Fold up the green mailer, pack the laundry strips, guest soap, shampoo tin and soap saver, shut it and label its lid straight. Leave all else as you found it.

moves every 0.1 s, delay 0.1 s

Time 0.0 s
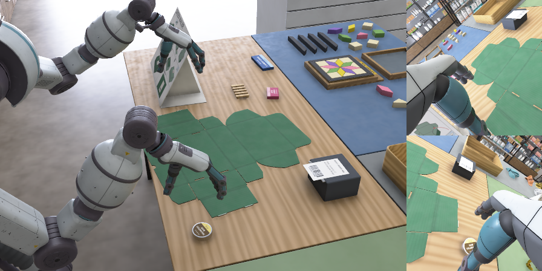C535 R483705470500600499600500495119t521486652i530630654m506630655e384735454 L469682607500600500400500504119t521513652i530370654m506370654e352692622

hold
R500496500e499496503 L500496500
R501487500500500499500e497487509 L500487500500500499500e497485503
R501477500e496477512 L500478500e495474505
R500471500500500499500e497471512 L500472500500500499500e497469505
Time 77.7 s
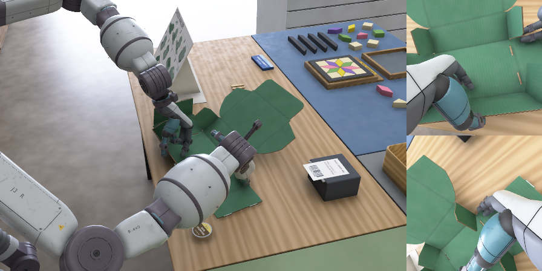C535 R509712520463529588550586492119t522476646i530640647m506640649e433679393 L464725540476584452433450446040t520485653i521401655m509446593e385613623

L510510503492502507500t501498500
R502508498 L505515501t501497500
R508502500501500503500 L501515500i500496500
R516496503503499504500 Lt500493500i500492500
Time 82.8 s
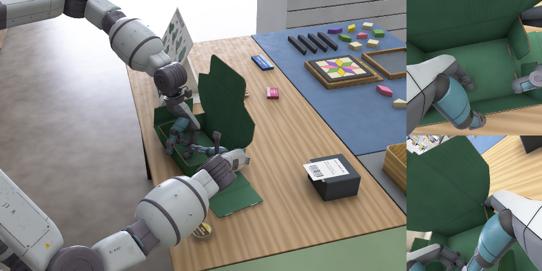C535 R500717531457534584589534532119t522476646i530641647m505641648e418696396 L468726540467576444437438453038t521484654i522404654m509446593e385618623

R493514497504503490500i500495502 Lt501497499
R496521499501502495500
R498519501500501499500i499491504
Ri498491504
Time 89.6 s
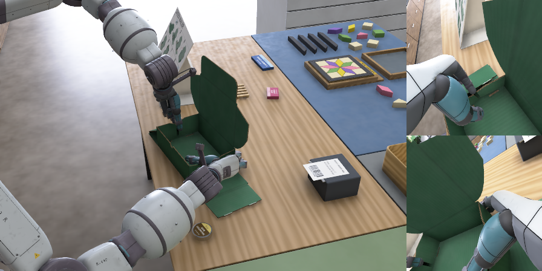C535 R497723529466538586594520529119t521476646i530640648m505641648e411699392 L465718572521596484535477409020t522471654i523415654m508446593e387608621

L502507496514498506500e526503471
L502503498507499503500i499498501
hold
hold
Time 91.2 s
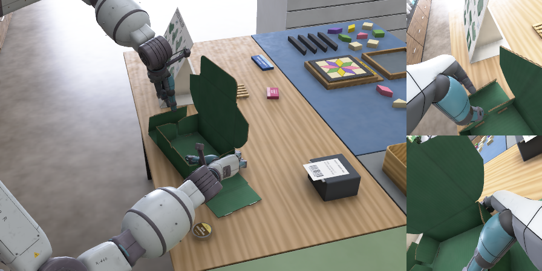C535 R497723530466538586594520529119t521476646i530640648m505641648e411699393 L460703582522596485536477409021t522471654i522413655m509446593e377599629

hold
hold
Ri500499501
L501503498
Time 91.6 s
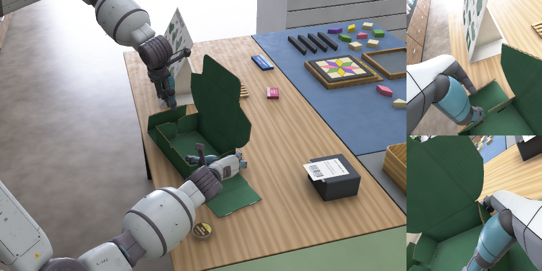C535 R497723529466538586594520529119t521476646i530639647m505641648e412699392 L460704582521596484535478409021t522471654i522413655m509446593e377600629

Ri500499501 L501509485499500502500
Rt495500500 L501517475498501503500
L501526482497501502500e511514492
L500529497495501499500e499515502
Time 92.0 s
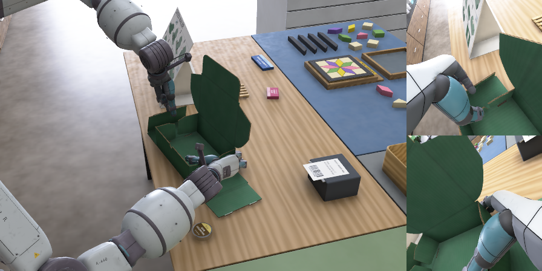C535 R497723530466538586594520529119t521476646i530640647m505641648e411699392 L460707576519597483535477409021t522471654i522413655m509446593e381602627

L495521511491501497500e479513517
Rt494502500 L491509520487501495500e462509529
Ri499498502 L489503523485501493500e454506533
Rt494503500 L489506522485502493500e453509530
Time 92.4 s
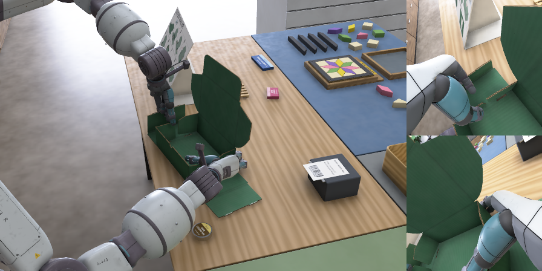C535 R497723530466538586594520529119t522475646i530640647m505641648e411699392 L458715579523592469532462413021t522471654i522414655m508446593e369608635

L492512518484502494500e456514525
Ri500496502 L496515514485501494500e463515519
Ri500495501 L497521507489501495500e476517512
Rt493502500 L501521500492501496500e489515505
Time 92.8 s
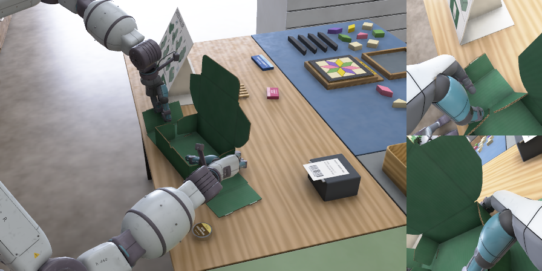C535 R497723529466538586594520529119t522476646i529641648m505641648e411699392 L455719584529582451527444422021t522471654i522414655m509446593e357612642

Ri500496501 L504521497495500498500e498513500
L504519497e504510497
L503512495505499501500
Ri500498501 L502507494511499504500
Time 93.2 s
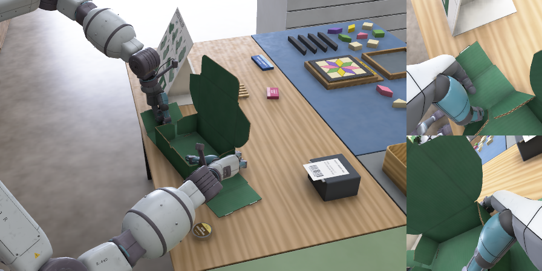C535 R497723530465538586594520529119t521477646i530639648m505641648e412699392 L456727583531577445525437426019t522471654i523416655m509446593e355618642

Rt494501500 L503506492512499506500i499495501
Ri500498501 L504507492512499506500i499493501
Rt494500500 L504507492513498506500i499492501
Ri500498501 L504507492512498505500i499491501e531497480
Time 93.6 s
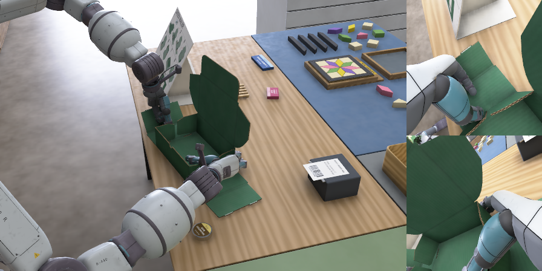C535 R497723529465538586594520529119t521477646i530639648m505641648e412699393 L456728582526589462530455416015t522468653i523419654m509446593e369616635

L504507494508499504500i498490501
Lt499503500i498490502
Rt495502500 L502507498501500502500i498489502
Ri500498501 Lt500505500i498489502
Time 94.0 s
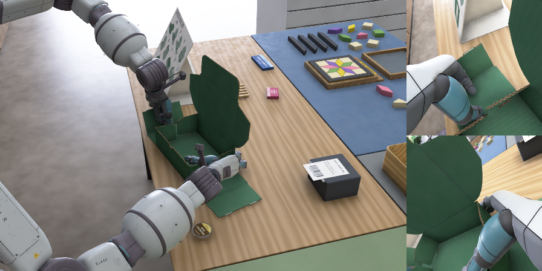C535 R497723529465538586594520529119t521475646i530640648m505641648e411699393 L457729581523593471533465412016t521467653i523417654m508446593e374615632

Li498488502
L501507498t500505500i498487502
Rt494502499
Li498486502
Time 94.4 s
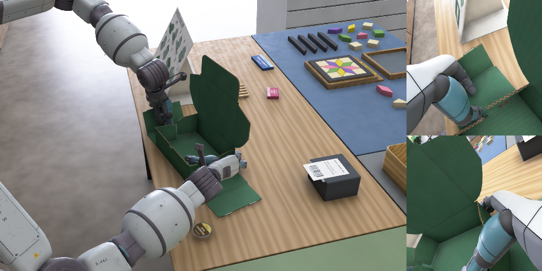C535 R497723529465538586594520529119t522476646i530640648m505641648e411699393 L457729581523593473534466412017t521469653i523417654m508446593e375614631

L499502503495500498500t500506501i498485502
L495494509489500495500
Rt492501500 L490488517485500493500i498485502
L488486524484501492500t500499500i498490501
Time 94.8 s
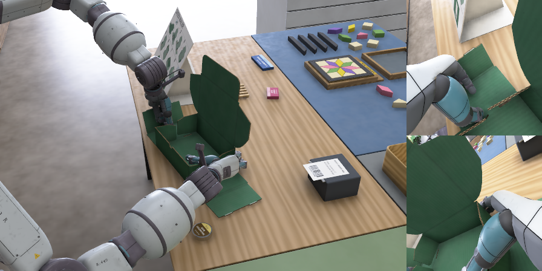C535 R497723529466538586594520529119t523477645i530640648m505641648e412699392 L456727581526591466532459415024t521473653i522411655m508446593e369615635

Rt492501500 L488480526486501493500t500497500i499498500e448493526
Rt492501500 L488472524490501496500i499501500e456487520
L489465523t500498500i500505500e463484515
L488464523i501508499e468484512
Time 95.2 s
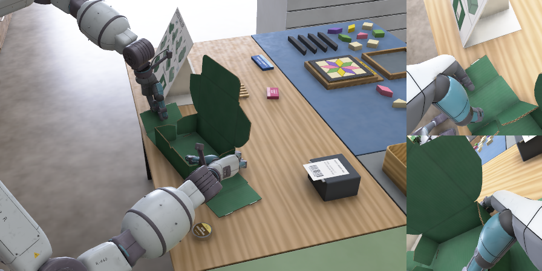C535 R497723530466538586594520529119t521477646i530640648m505641648e411699392 L451718591534580450526441424027t521472654i521403656m508446593e348612645

L486473529502500501500i501509499e473486509
L481491536505500503500i501506499e474493508
Rt494500500i501497501 L485501530505500503500e483497505
L494502514
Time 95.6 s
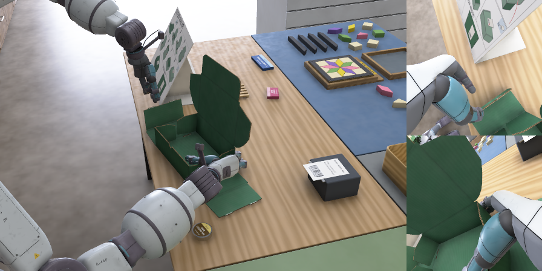C535 R497723529466538586594520529119t521476646i530640648m505641648e411699392 L444707603532582452527444422022t522471654i522412655m509446593e335606650

L500502502
hold
Rt495502500
Rt495503500
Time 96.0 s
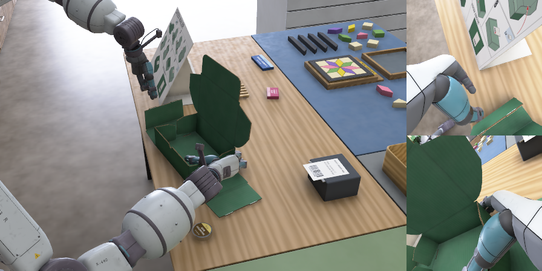C535 R497723530466538586594520529119t521475646i530639648m505641648e412699392 L442707606531583454528445421021t522471654i522413655m509446593e333606650

hold
L500502501
Ri500499500
hold
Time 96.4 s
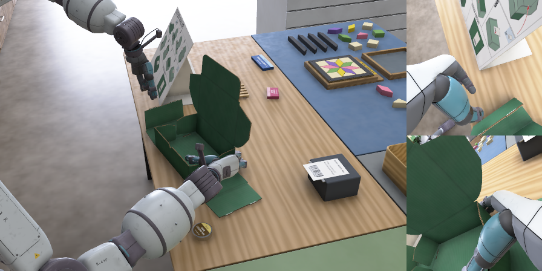C535 R497723530466538586594520529119t522476646i530639648m505641648e412699392 L442707607531583454528445421021t522471654i522413655m509446593e333606650

Ri499499500
hold
Rt497502501i500501499m500498501 L501506500501499500500
Rt499504502i500499501 L504524498504499501500
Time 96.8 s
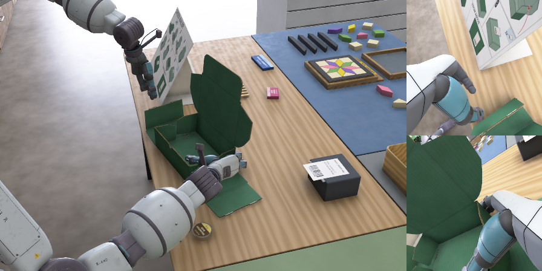C535 R497723530465538586594520529119t521477646i530640647m505641648e412699392 L442707607531583454528445421021t522471654i522413655m509446593e333606650

Rt500514504i500493503m500495501 L508542496507498502500
Rt499523506i500485505m500493501 L511547490507498502500e536516488
Rt497522505i499485505 L512539486505499501500e533513488
Rm500496501 L511519485499500499500
